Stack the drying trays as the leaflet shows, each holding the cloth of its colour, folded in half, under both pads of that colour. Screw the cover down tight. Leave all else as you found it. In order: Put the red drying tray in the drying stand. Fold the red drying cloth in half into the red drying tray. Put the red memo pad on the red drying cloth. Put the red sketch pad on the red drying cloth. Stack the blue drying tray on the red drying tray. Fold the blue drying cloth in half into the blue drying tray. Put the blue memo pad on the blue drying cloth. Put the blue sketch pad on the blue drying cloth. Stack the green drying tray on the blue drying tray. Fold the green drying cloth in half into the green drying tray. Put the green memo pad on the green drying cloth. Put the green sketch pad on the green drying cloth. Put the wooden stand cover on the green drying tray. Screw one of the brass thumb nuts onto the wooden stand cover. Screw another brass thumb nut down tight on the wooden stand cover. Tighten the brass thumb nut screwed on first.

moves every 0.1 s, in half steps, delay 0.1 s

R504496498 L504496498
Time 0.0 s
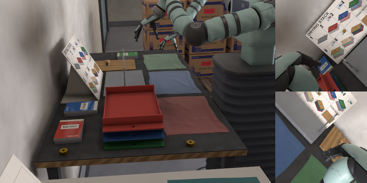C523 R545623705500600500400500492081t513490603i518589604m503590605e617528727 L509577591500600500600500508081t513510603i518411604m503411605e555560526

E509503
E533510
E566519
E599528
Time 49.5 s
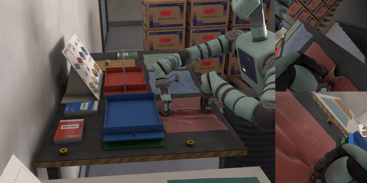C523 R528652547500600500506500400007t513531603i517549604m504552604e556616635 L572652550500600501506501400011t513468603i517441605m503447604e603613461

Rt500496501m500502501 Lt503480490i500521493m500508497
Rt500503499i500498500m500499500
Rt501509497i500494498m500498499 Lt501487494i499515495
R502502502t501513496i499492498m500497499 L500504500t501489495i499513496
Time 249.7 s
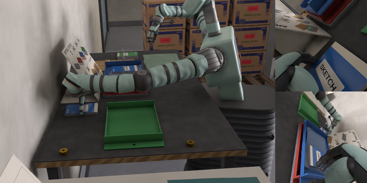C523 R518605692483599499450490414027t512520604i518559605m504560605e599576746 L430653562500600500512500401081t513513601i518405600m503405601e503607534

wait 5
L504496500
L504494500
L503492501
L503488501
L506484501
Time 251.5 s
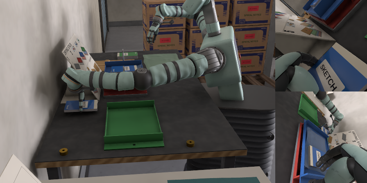C523 R518605692483599499450490414027t512520604i518559605m504560605e599576746 L430648562500600500512500401081t513513602i518405601m503405601e503605533

hold
hold
L504490500
L507484500
L510478501
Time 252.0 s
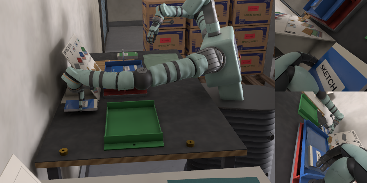C523 R518605692483599499450490414027t512520604i518559605m504560605e599576746 L431646562500600500512500401081t513513602i518405601m503405601e503605532

L513472501
L514462500
L517456501
L520452502
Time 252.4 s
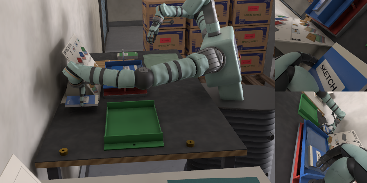C523 R518605692483599499450490414027t512520604i518559605m504560605e599576746 L433639562500600500512500401081t513513602i518405601m503405601e505602528

L522452500
L524450501
L528448503
L533448507t499482503i500515504
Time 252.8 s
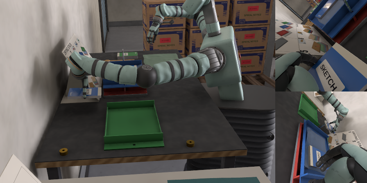C523 R518605692483599499450490414027t512520604i518559605m504560605e599576746 L438629562499600500512500401081t513513602i518405601m503405601e508598523

L539448509502502499500
L543446508
L546444509
L548444512500502500500e518472479
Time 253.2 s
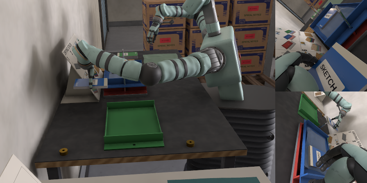C523 R518605692483599499450490414027t512520604i518559605m504560605e599576746 L446618564500600500511500401081t513512602i518405600m503405601e512594516

L548446512e517470482
L546448513502502499500
L546450516
L544456524
